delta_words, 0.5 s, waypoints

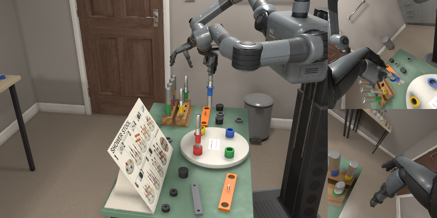R 84 680 1869, 0 100 1, -93 0 36, 96, tips 17 -13 122, 29 106 123, 6 107 125, -18 107 121. L 209 590 1511, 0 100 1, -41 1 -91, 11, tips 16 -35 123, 25 -63 124, 6 -62 124, -14 -43 56. Base. Camera 916, -1 46 89, 100 3 0

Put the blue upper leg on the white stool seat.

R right 0 L right 77 down 23 near 85 cw 21 tipright 1 close 11t506465482i498520492m500520489r500500500 B500500500
